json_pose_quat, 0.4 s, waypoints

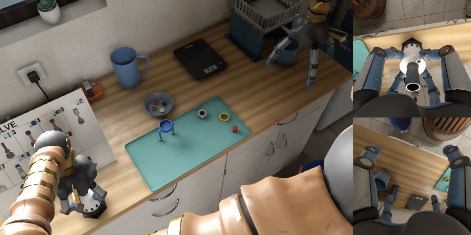R 423 -423 217, 0 1 -100, 64 77 0, 195, tips 0 -110 179, 109 0 179, 0 109 179, -109 0 179. L 639 408 116, 1 1 -100, -38 93 1, 59, tips 0 40 178, 38 -4 176, -7 -38 177, -40 3 177. Camera 131 458 1050, 43 -39 -81, -72 -69 -5
{"right": {"position": [0.423, -0.423, 0.217], "rotation": [0.001, -0.341, -0.940, -0.003], "gripper": 0.195, "thumb": [0.000, -0.110, 0.179], "index": [0.109, 0.000, 0.179], "middle": [0.000, 0.109, 0.179], "ring": [-0.109, 0.000, 0.179]}, "left": {"position": [0.639, 0.408, 0.116], "rotation": [0.004, -0.193, 0.981, 0.005], "gripper": 0.059, "thumb": [0.000, 0.040, 0.178], "index": [0.038, -0.004, 0.176], "middle": [-0.007, -0.038, 0.177], "ring": [-0.040, 0.003, 0.177]}}

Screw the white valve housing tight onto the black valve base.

{"right": {"position": [0.424, -0.422, 0.216], "rotation": [0.001, -0.341, -0.940, -0.002]}, "left": {"position": [0.636, 0.407, 0.098], "rotation": [-0.005, -0.149, 0.989, 0.001], "gripper": 0.044, "thumb": [0.000, 0.010, 0.164], "index": [0.000, 0.000, 0.156], "middle": [0.000, 0.002, 0.155], "ring": [0.002, 0.000, 0.155]}}
